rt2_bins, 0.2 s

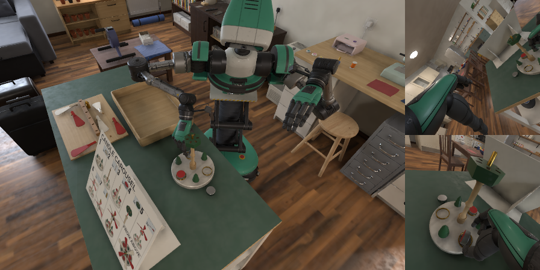R 510 -224 73, 9 22 -97, 92 -39 0, 32, tips 15 15 125, 15 79 126, 7 43 75, -10 40 66, -21 39 60. L 556 149 310, 42 -6 -90, -65 67 -35, 96, tips 15 12 123, 21 -106 124, 4 -106 125, -13 -107 122, -28 -104 102. Base. Camera 1109 -154 834, -67 -2 -74, -5 100 2

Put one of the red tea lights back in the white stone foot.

0 128 129 121 130 128 128 171 128 128 128 128 128 128 128 128 128 128 128 128 128 128 128 128 128 128 128 128 128 0 128 128 128 128 128 128 128 128 128 128 128 128 128 128 128 128 128 128
